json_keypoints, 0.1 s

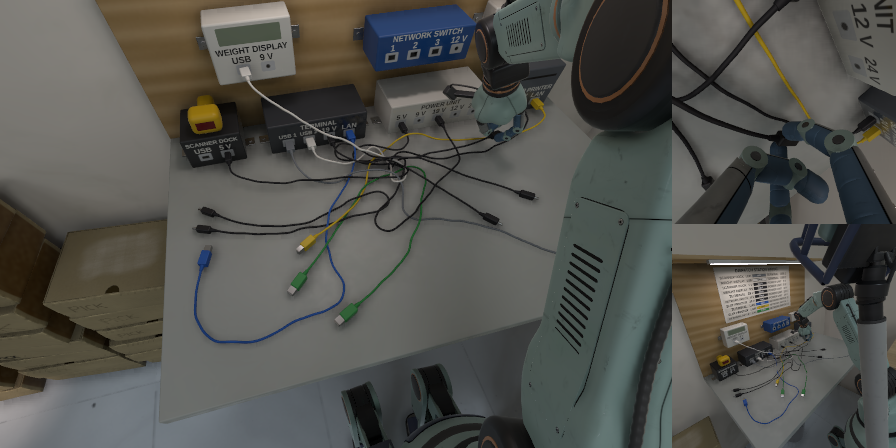R 503 -280 900, 12 -39 -91, 27 -87 41, 18, tips 0 29 102, 12 0 144, -11 0 144. Base. Head -15 56. Camera 55 192 1371, 54 -14 -83, -26 -97 0
{"arm": {"points": [489.0, -232.7, 1009.1, 498.0, -262.9, 891.7, 508.5, -296.4, 907.4], "thumb": [0.0, 28.6, 101.6], "index": [11.8, 0.1, 144.2], "middle": [-11.2, 0.0, 143.9]}, "base": [0.0, 0.0, 0.000], "head": [-0.259, 0.976]}

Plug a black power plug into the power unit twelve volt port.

{"arm": {"points": [492.0, -253.1, 1015.5, 504.2, -292.7, 901.5, 513.2, -322.7, 918.5], "thumb": [0.0, 28.6, 102.0], "index": [-8.2, -2.3, 133.6], "middle": [9.5, -2.5, 132.4]}, "base": [0.3, 0.0, 0.000]}
